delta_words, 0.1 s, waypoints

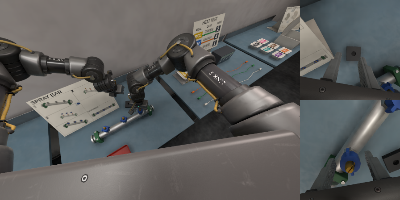R -69 634 323, 0 100 0, -98 0 20, 59. L -207 539 413, 4 90 43, 99 0 -10, 34. Base. Head -8 57. Camera 736, 0 84 55, 100 0 0

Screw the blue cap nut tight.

R right 1 ccw 53 L right 0 B500500500 E499499
